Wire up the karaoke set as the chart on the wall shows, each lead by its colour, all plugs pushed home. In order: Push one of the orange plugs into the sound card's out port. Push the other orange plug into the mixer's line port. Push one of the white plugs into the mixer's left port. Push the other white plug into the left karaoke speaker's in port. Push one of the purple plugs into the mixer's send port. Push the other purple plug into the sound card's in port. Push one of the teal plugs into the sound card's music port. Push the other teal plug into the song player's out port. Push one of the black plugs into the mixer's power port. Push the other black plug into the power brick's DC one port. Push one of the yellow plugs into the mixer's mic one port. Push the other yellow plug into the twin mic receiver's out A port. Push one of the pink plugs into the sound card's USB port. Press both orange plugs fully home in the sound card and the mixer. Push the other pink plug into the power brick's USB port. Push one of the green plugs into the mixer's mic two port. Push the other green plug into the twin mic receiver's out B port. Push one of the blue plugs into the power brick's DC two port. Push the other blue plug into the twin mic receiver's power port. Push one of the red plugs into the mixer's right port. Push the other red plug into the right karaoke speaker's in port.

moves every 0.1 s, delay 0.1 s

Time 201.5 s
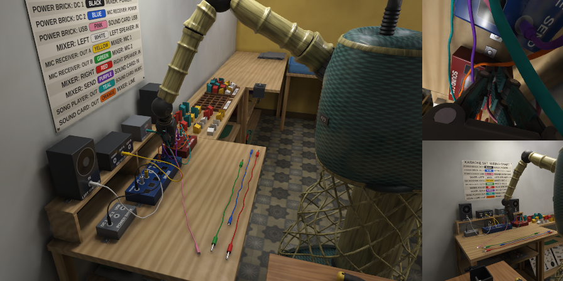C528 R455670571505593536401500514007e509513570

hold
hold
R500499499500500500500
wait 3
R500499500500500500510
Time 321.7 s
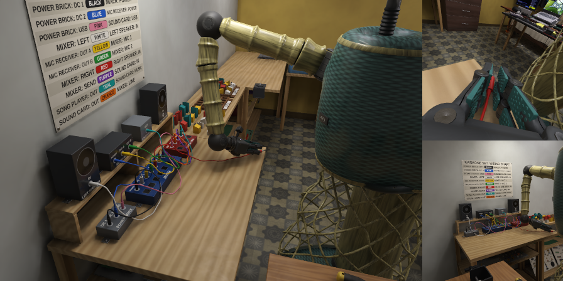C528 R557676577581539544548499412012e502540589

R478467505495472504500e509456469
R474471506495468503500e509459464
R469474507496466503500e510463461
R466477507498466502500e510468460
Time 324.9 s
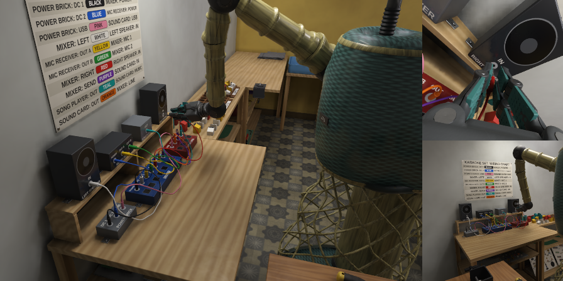C528 R459643596416531544520441579012e512510536

R490500503
R490500503
R490500502
R489499502
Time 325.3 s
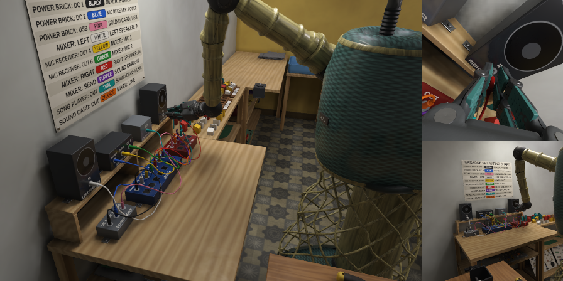C528 R455643598416531544519441579012e512510537

R488500503
R491500502
R489500503
R488500504
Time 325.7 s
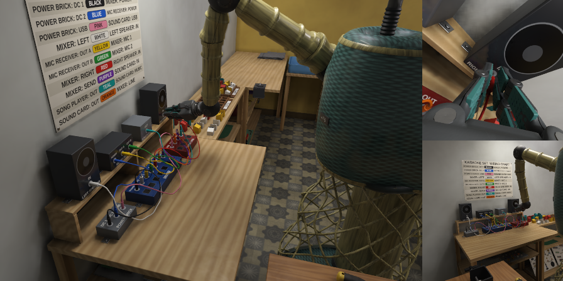C528 R453643598416532544519441579012e512510537

R488500504
R490500503
R490500503
R491500503
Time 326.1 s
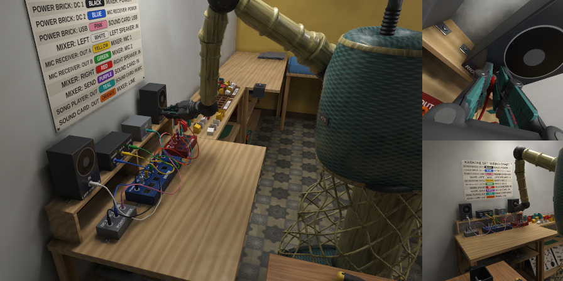C528 R451643598416532544519441579012e512510538

hold
R491500503
hold
hold
R496500501
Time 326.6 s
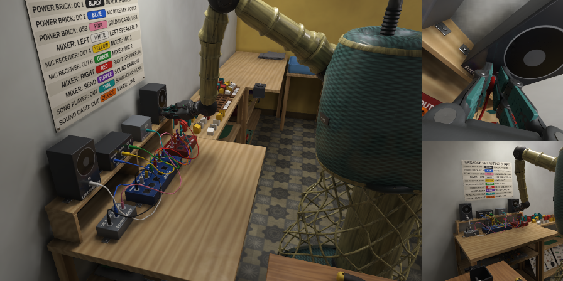C528 R450643599416532544519441579012e512510538

R501500500
R502500500
hold
hold
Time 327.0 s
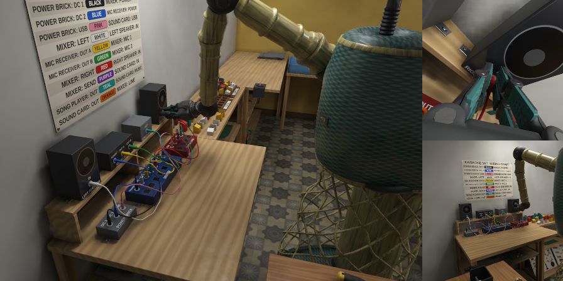C528 R450643599416531544519441579012e511511538

R501500499500500500510
R501500499500500500508
hold
hold
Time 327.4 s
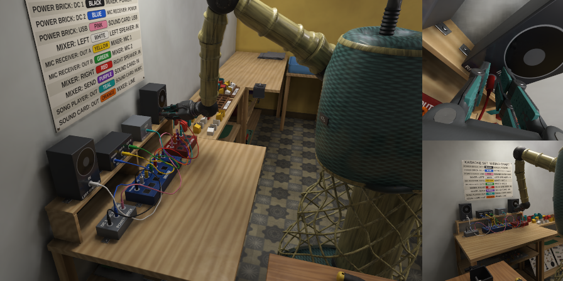C528 R451643599416531544519441579021e511511538

R500499500
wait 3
R512496493500500500513
R525493486
R539490479e510487486
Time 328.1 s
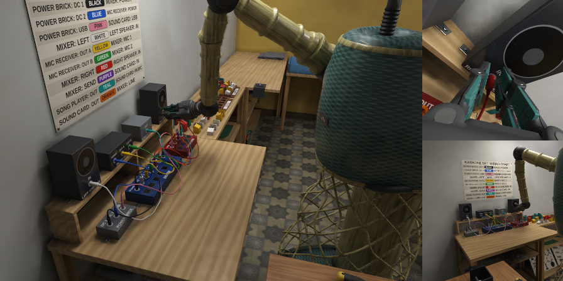C528 R451643598416531544519441579021e512510537

R547490473e512487481
R549492467e512491474
R548494462e512494469
R540497460e510498468
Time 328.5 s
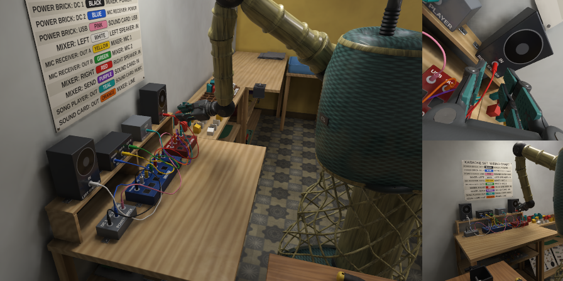C528 R471639587416531543519442579034e517505529

R530500463e506498483
R519502469e502497502
R512503476e501498503
R506502486
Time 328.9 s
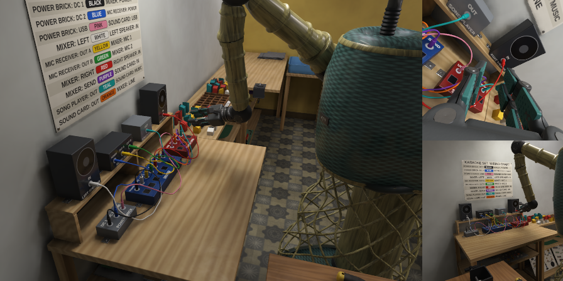C528 R485638571416531544519441579034e520503522

hold
hold
hold
hold
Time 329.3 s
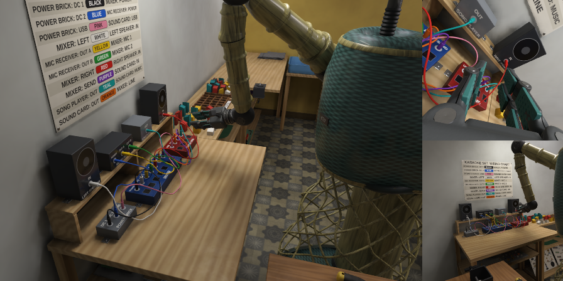C528 R487639568416531544519441579034e521503521

hold
R500497486499499501489
R501494471496499501500
R501490456492498503500e516483490
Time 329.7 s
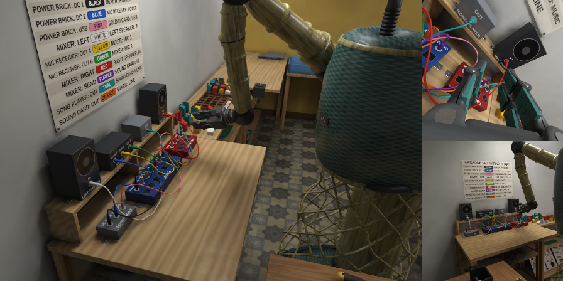C528 R487638566415531543519442579033e521503520

R501488446489497505500e516481493
R498489440485497506500e515483497
R495489438481498507500e512484501
R493490439479500508500e507488506
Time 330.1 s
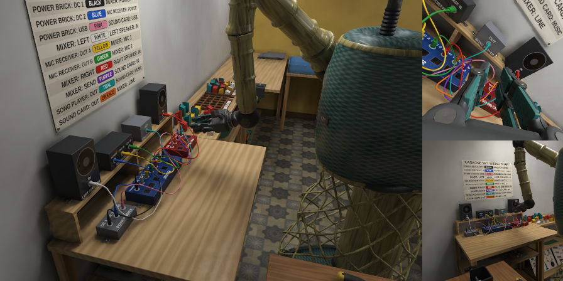C528 R487634544412532535520457588023e528496517

R491492442477503508500e502493510
R488495445474506508500e496498514
R486495449472509508500e492502517
R485497454471511507500e488506520
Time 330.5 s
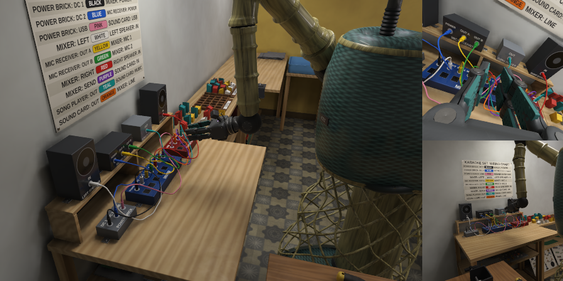C528 R484630519410533529528491596023e530493520

R484499458470512507500e485510521
R483500463470514506500e483513522
R482501466470515506500e482516522
R482502469470516505500e481518522
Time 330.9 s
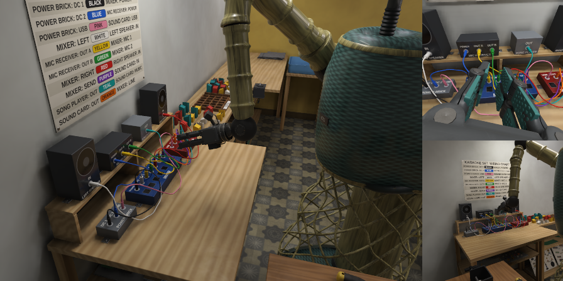C528 R478630501413538531544534583023e524496528

R483503471470517505500e482519521
R483503473470518504500e483520519
R483504475471519504500e483521519
R483503476471519504500e483522518
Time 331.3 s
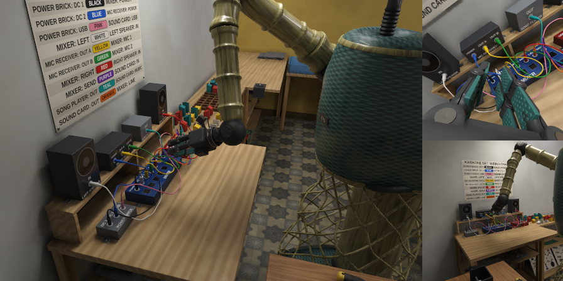C528 R471631488419547534558567546023e516504536

R483504476472519503500e484523517
R483504477472521503500e485523516
R484505478472521502500e486524515
R483505479472521502500e487524515
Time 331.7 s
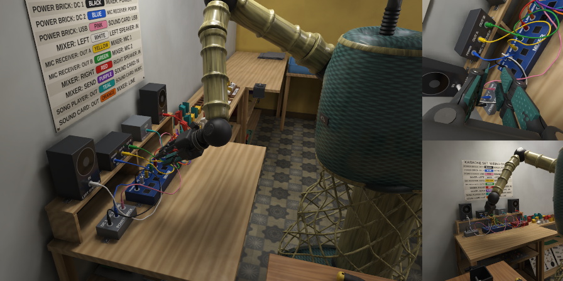C528 R464632477427559535561579495023e509514543

R483505480473522502500e488524513
R484506481474523501500e489524512
R484506481474523501500e489525511
R484507481475524501500e490525511
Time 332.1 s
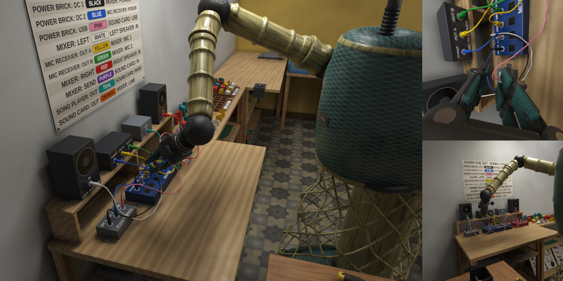C528 R457634468438572532550567445023e503525548

R484507482475525500500e490527510
R484508483475525499500
R484509483475526499500
R485510485477526498500e492527507
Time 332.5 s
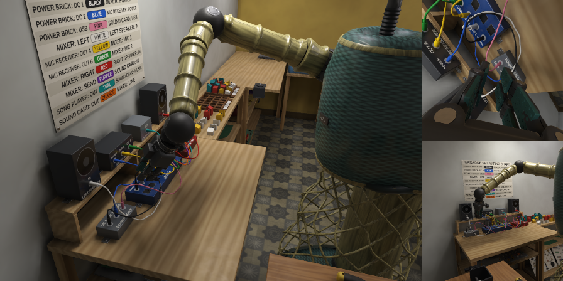C528 R450637460450583524522540411023e499536552

R485512486478526497500e493527509
R482518487480525497500e493530505
R480524487483521498500e493532499
R480531491490512499500e495528495
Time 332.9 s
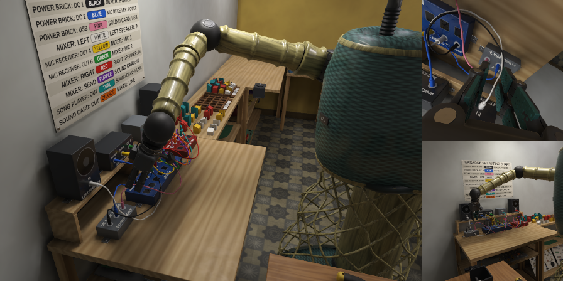C528 R443643454461591514485508402023e496548554

R482534496e496526492
R487530500e497522494
R491523501
R496512501
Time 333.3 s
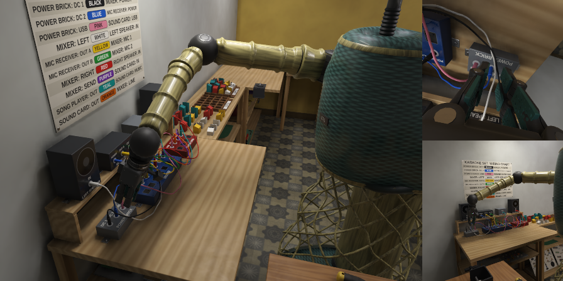C528 R435656452464593510473500404023e494559552

hold
R501500500500500500500
hold
R502499499500500500511
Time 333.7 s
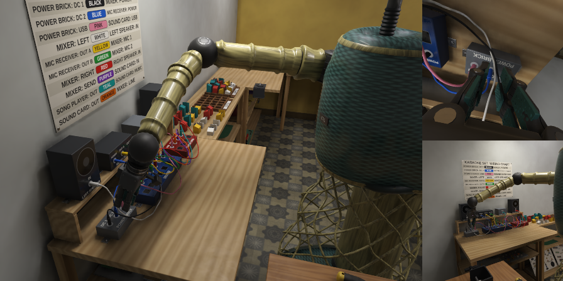C528 R434659452464593510474500403023e494561551

R509492497
R518484495
R528477492e502483502
R537474489e503480502
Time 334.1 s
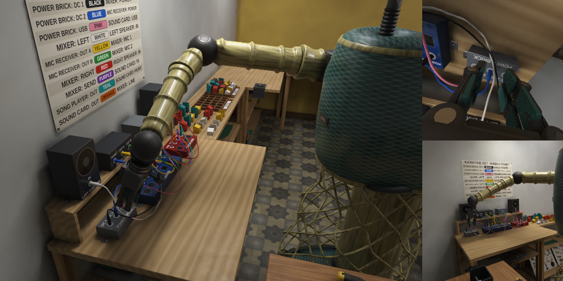C528 R438656451464593510474500403034e494558551

R543474487e504478500
R546476487e504480497
R544480488e504482496
R537485489e503487495
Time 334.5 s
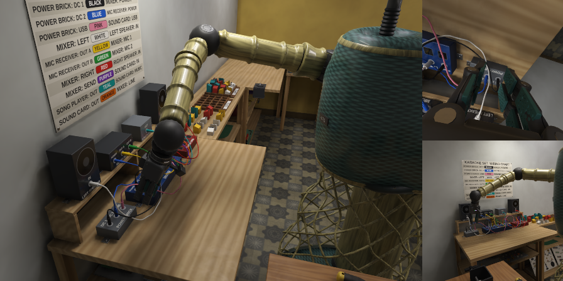C528 R455645446463593510474500403034e496549552

R529490491e502491494
R522493493e501495495
R513496496e501497497
hold
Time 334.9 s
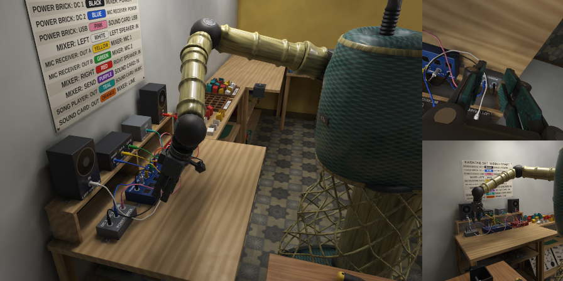C528 R469640443463593510474500403034e497545550

hold
hold
hold
hold
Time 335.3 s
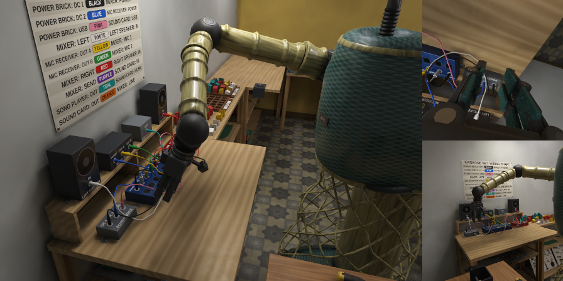C528 R470640442464593510474500403034e497544549

hold
hold
hold
hold
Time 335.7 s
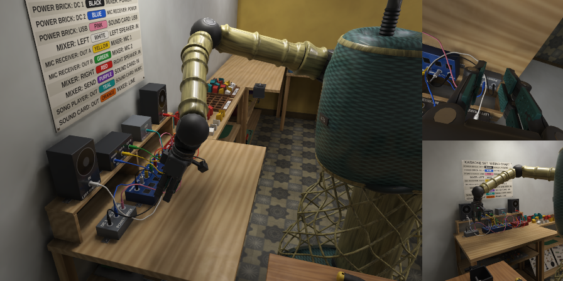C528 R470640442464593510474500403034e497544549

hold
hold
hold
hold
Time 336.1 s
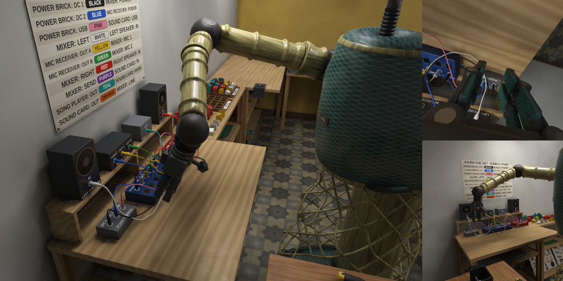C528 R470640442464593510474500403034e497544549

done
